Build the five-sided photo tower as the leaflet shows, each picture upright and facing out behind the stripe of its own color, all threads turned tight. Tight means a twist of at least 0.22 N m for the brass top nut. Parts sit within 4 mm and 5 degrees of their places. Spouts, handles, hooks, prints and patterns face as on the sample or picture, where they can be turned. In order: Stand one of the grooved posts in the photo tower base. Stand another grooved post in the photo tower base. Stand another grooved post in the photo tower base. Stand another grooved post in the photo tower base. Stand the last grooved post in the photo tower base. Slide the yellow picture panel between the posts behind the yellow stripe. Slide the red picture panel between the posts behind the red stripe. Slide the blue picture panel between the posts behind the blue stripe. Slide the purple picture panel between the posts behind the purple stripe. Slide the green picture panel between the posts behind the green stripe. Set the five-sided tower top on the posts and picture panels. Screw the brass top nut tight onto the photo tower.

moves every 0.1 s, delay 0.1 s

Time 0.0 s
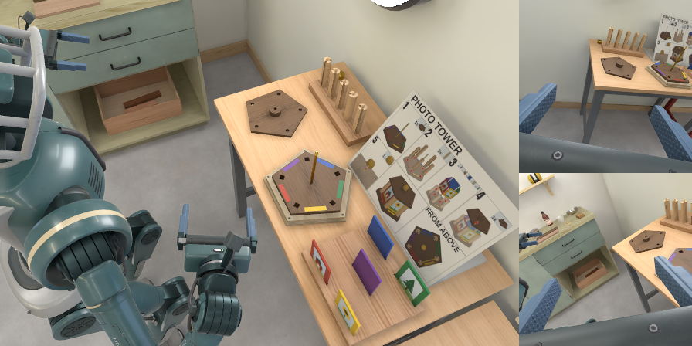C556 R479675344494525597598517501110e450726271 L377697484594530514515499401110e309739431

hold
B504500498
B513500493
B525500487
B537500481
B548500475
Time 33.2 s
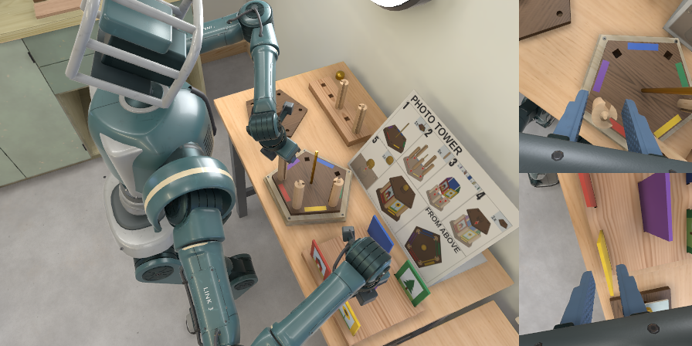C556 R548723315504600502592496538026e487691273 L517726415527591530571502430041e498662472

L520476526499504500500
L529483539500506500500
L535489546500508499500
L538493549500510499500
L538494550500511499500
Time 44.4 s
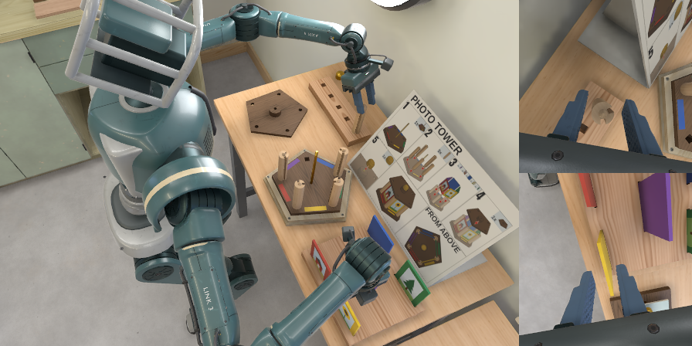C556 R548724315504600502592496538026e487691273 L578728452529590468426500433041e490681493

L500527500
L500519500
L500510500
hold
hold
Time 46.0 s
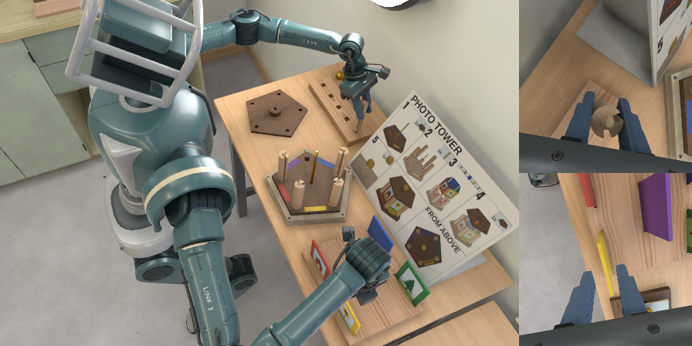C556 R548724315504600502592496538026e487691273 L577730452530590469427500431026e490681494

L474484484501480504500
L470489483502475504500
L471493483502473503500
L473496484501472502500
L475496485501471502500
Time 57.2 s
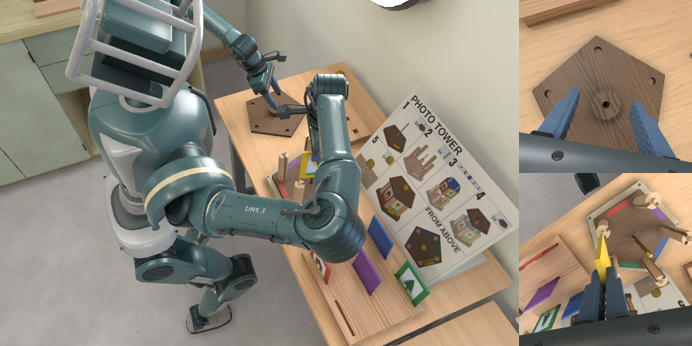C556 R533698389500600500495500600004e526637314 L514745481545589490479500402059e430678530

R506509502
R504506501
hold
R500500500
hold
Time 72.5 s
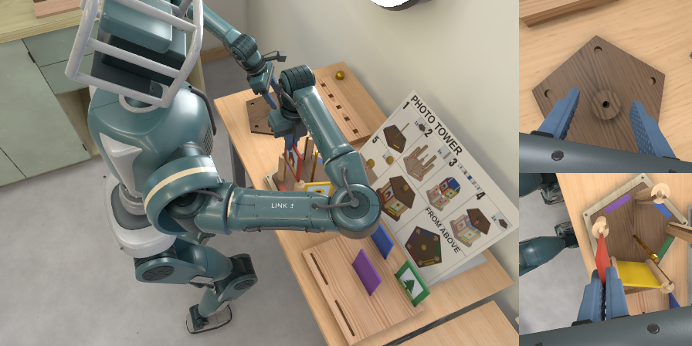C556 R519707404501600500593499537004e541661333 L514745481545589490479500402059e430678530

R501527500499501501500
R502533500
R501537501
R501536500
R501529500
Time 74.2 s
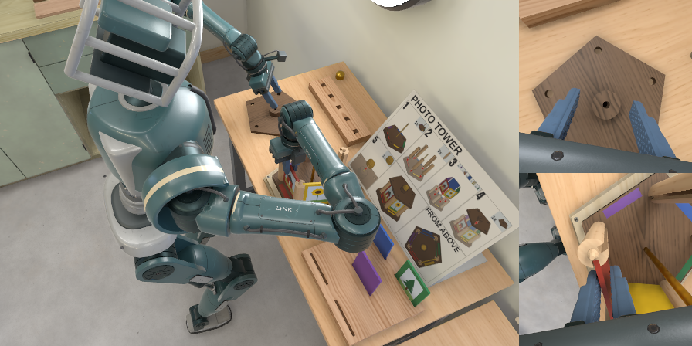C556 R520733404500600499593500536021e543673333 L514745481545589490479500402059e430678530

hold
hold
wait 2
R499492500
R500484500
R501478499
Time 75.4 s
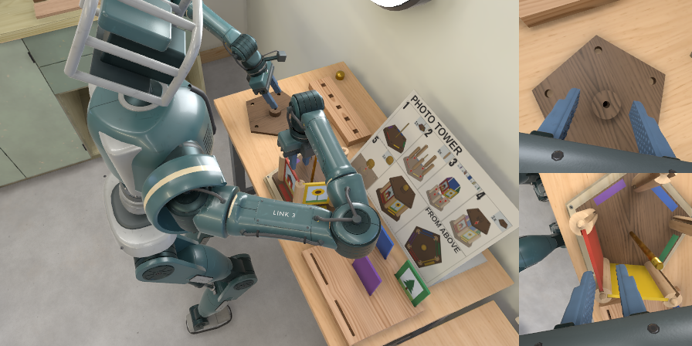C556 R529720397500600499593500536026e539668321 L514745481545589490479500402059e430678530

R545499465
R545499465500499499500
R546499466501499498500
R546499466
R545500465e489500483
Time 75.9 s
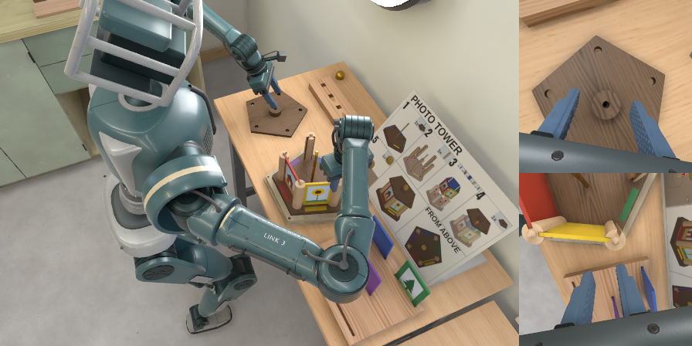C556 R554719378502600501593497537026e532671305 L514745481545589490479500402059e430678530

R544503466501500498500e491501487
R538511472e493504490
R529519478
R517521488
R507518495
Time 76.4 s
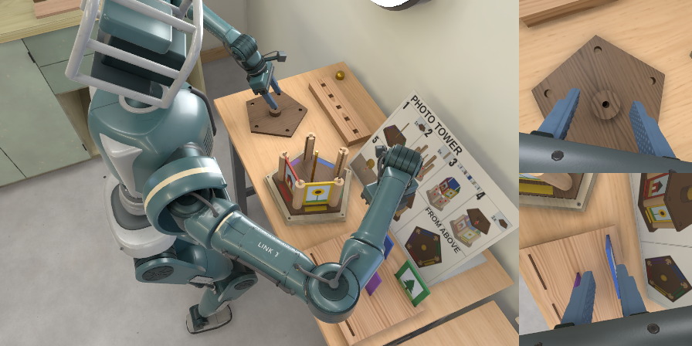C556 R574725363504600502593496537026e529673301 L514745481545589490479500402059e430678530

R502510499
R500504500
hold
hold
R501505500500499499500
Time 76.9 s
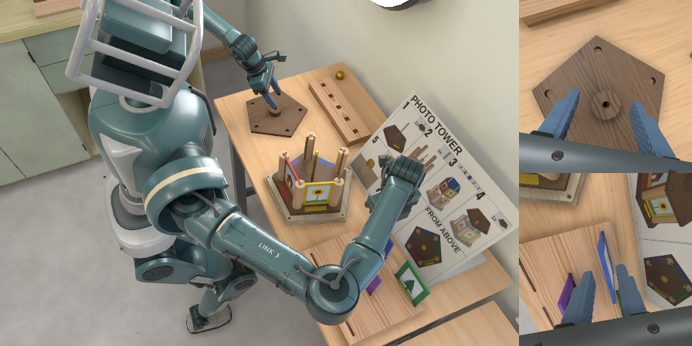C556 R575729363504600501593496537026e529674300 L514745481545589490479500402059e430678530

R501512499
R501519499500499499500
R500522499
R500520500
R500515500
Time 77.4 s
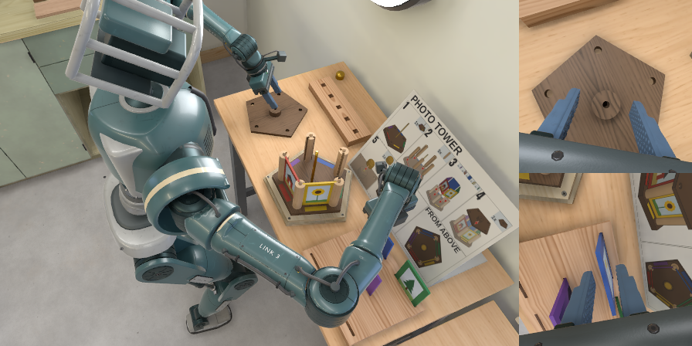C556 R575737362505600502592494539026e529677300 L514745481545589490479500402059e430678530

hold
R500502500
hold
R500500500500500500474
hold
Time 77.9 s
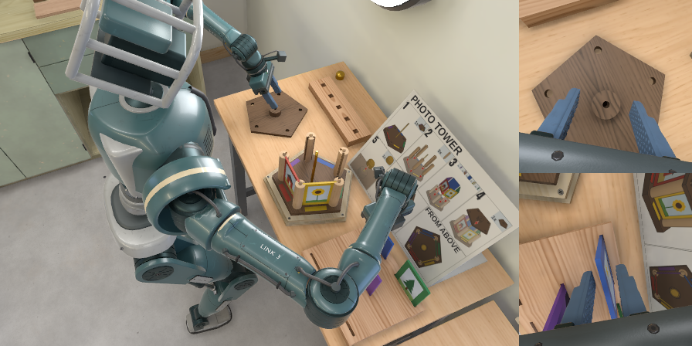C556 R575740362506600502592494539025e529678300 L514745481545589490479500402059e430678530

hold
hold
hold
hold
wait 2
R500492500
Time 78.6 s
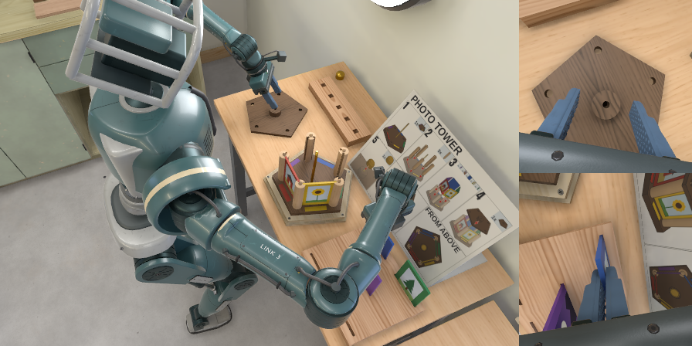C556 R575740362505600502592494539004e529678300 L514745481545589490479500402059e430678530

R499484501
R496476505500499500500
R493471512499497500500
R487467526499494500500
R481466538499491501500e514485522
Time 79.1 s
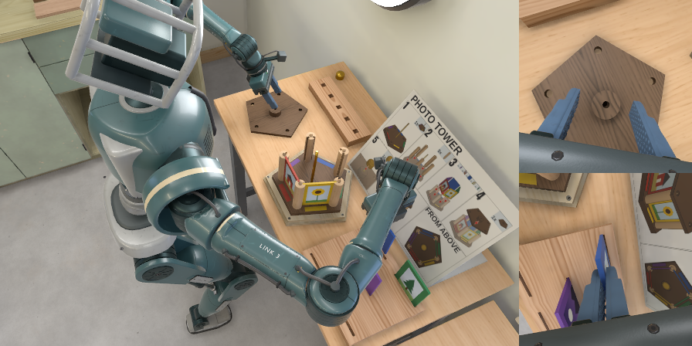C556 R573728366506600501591494541004e531674303 L514745481545589490479500402059e430678530

R478468544499488501500e516482528
R477469546499486501500
R476469546499485501500
R477469547500485502500
R477469547500484502500
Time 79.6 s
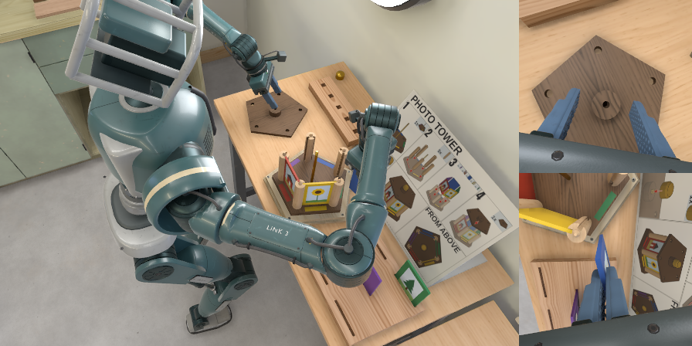C556 R561711390504600500578497562004e539665321 L514745481545589490479500402059e430678530

R476469547499484501500
R476469546499486501500
R477472546500487501500
R478484544500489501500
R481497538500492501500
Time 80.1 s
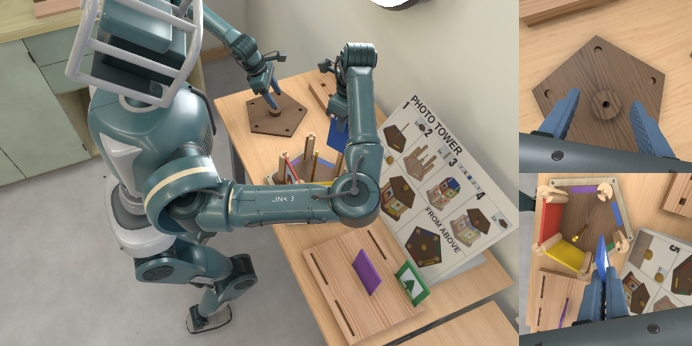C556 R548695416502600500559499581004e542657345 L514745481545589490479500402059e430678530

R489509524
R496515509501498500500
R499511501
R500504500
hold
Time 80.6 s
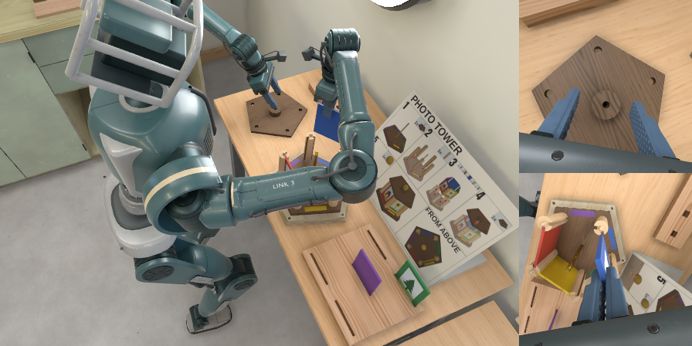C556 R544699424501600500554499584004e542659350 L514745481545589490479500402059e430678530

hold
R500504499
R500508499
R501510499e500500498
R501509500e500500498
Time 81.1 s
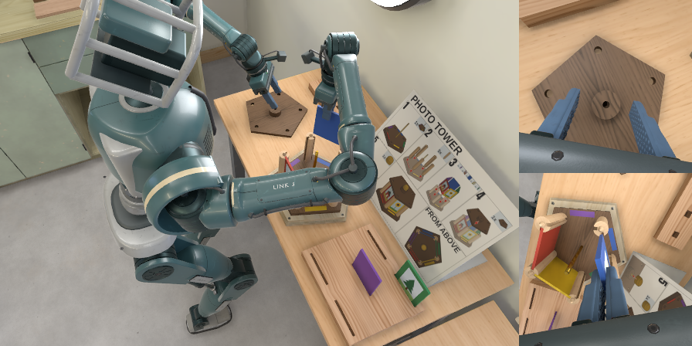C556 R544702424501600500554500584004e542659350 L514745481545589490479500402059e430678530

R501508500
R500509500
R500508500
R500507500
hold
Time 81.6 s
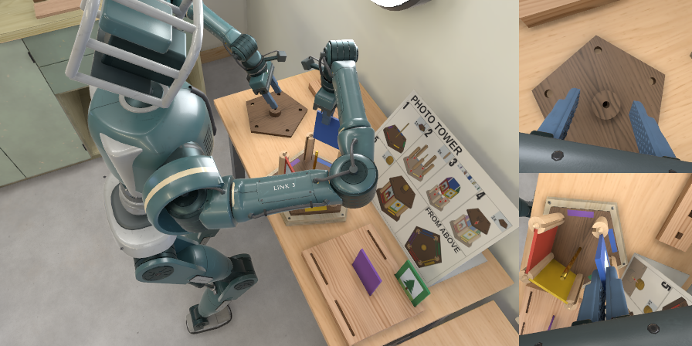C556 R544706424501600500554499584004e543661349 L514745481545589490479500402059e430678530

hold
R500500500
hold
R500502500
R501508500
R501517500
R501527500
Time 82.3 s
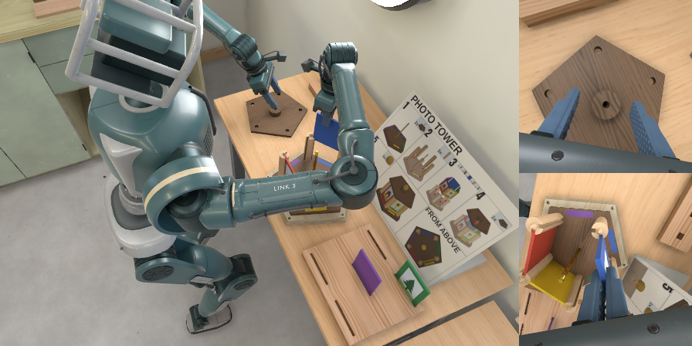C556 R544709424501600500554499584004e543663349 L514745481545589490479500402059e430678530

R501534500
R501536500
R501535500
R501530500
R501523500
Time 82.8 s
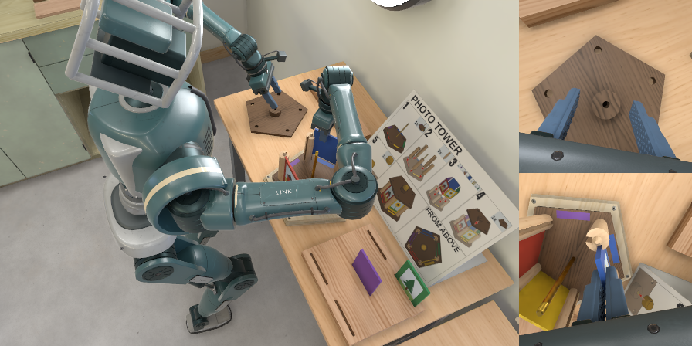C556 R544727424501600500554500584004e544672349 L514745481545589490479500402059e430678530

R501516500
R501512500
R501507500
hold
R502505500500501500500
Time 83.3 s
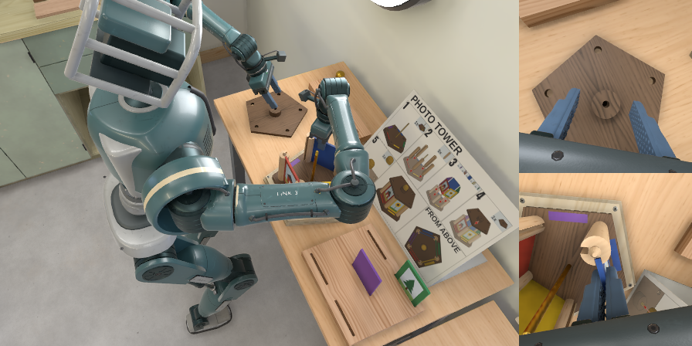C556 R544733424501600500554500584004e544675349 L513745481545589490479500402059e430678530

hold
hold
R502503500
R502501500500500500522
hold
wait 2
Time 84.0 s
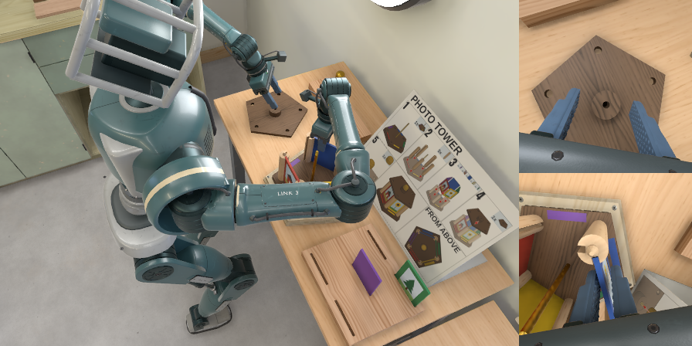C556 R545733424501600500554500584023e544675349 L514745481545589490479500402059e430678530

R499499500
hold
hold
hold
R500491500
R500482500
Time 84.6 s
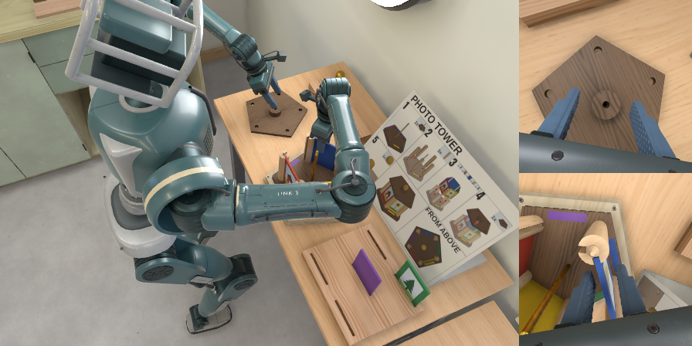C556 R545732424501600500554500584026e544674349 L514745481545589490479500402059e430678530

R500474499500501500500
R501470495
R504468481500503500500
R507471464500506501500
R511482450500509501500
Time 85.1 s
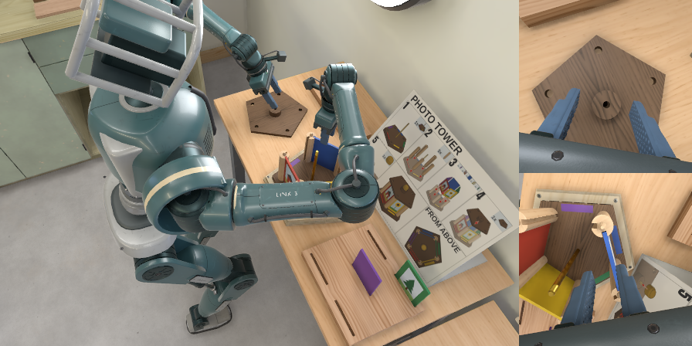C556 R546716416500600500558500581026e543667341 L514745481545589490479500402059e430678530

R513495443499511501500e491497447
R513502440499513501500
R513504440499514501500
R513504440499514501500
R514504440499514501500
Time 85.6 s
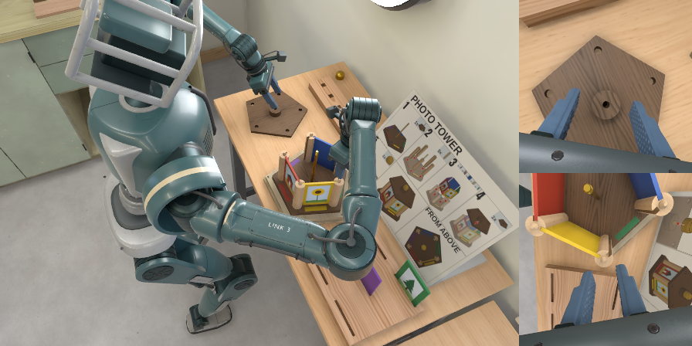C556 R554716384499600499576501565026e536668312 L514745481545589490479500402059e430678530

R514503440499514501500
R513503440499514501500
R513504440499513501500
R513507441499511501500
R512514448499509501500
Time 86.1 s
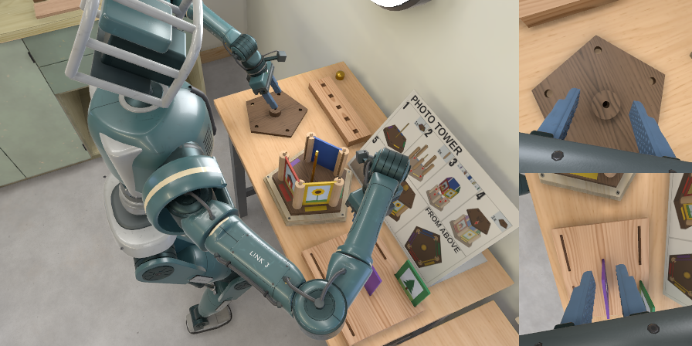C556 R561718351496600499590504544026e520672290 L514745481545589490479500402059e430678530

R509522459499507500500
R506523476499504500500
R503520490499502500500
R501512498
hold
